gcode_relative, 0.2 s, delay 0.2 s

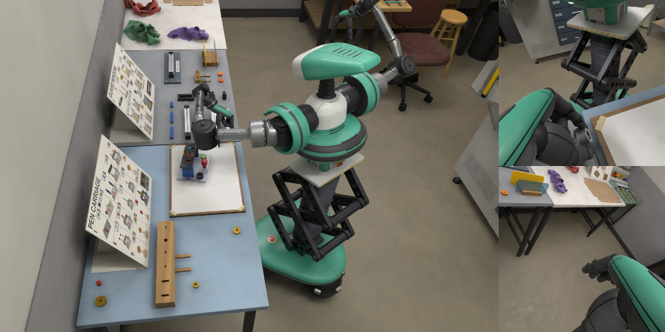R 404 -459 328, 0 1 -100, 100 0 0, 96, tips 15 -12 123, 21 106 124, 4 106 125, -13 107 122, -28 104 102. L 385 243 35, -43 25 -87, 50 87 0, 8, tips 15 -29 125, 16 -61 125, 7 -44 65, -10 -42 58, -22 -41 53. Base. Camera -709 1056 1286, 51 -45 -73, -61 -79 6

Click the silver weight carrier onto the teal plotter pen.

T2 G91 G1 X-10.0 Y6.9 Z9.6 A-3.0 B-5.0 C0.1 S0.0
